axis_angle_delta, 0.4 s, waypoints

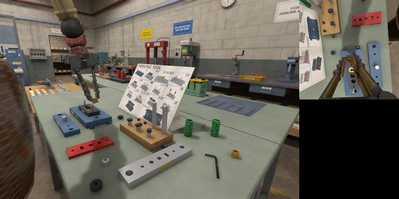R 461 43 1015, 11 -19 -98, -93 33 -17, 21. Base. Camera 58 -518 1178, 81 53 -26, 55 -83 2

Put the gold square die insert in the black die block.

position: 2.7 9.0 -1.7; rotation: -0.37 -0.01 0.93 4.4; gripper: 1.1
